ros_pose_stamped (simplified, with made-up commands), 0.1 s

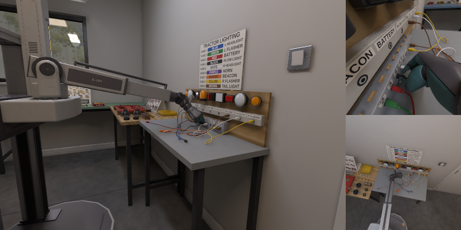R 902 191 828, 59 24 -77, 22 -97 -13, 0, tips 13 39 120, 15 67 123, 7 33 70, -8 29 64, -17 31 56. Base. Camera 440 -928 1074, 21 96 -17, 98 -21 2
pose: {position: {x: 0.9025, y: 0.1910, z: 0.8281}, orientation: {x: -0.937, y: -0.081, z: -0.325, w: 0.098}}
gripper: {position: 0.0000}
thumb: {thumb_x: 0.0132, thumb_y: 0.0386, thumb_z: 0.1201}
index: {index_x: 0.0153, index_y: 0.0669, index_z: 0.1227}
middle: {middle_x: 0.0067, middle_y: 0.0326, middle_z: 0.0697}
ring: {ring_x: -0.0079, ring_y: 0.0286, ring_z: 0.0641}
little: {little_x: -0.0173, little_y: 0.0309, little_z: 0.0560}
base: {forward: 0.0000, left: 0.0000, turn_left: 0.000}

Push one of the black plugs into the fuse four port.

pose: {position: {x: 0.8766, y: 0.1889, z: 0.8489}, orientation: {x: -0.934, y: -0.102, z: -0.327, w: 0.106}}
gripper: {position: 0.0002}
thumb: {thumb_x: 0.0136, thumb_y: 0.0396, thumb_z: 0.1190}
index: {index_x: 0.0143, index_y: 0.0669, index_z: 0.1227}
middle: {middle_x: 0.0067, middle_y: 0.0327, middle_z: 0.0697}
ring: {ring_x: -0.0080, ring_y: 0.0285, ring_z: 0.0635}
little: {little_x: -0.0166, little_y: 0.0309, little_z: 0.0560}
